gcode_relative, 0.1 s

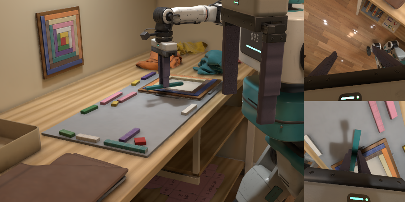R 311 -424 70, 0 0 -100, 25 -97 0, 20. L 369 450 301, 0 0 -100, 0 -100 0, 128. Base. Camera 620 998 507, -17 -93 -33, -98 19 -2

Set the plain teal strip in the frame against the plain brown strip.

T1 G91 G1 X-15.0 Y-10.1 Z-0.2 A0.0 B-0.1 C4.0 S10.9
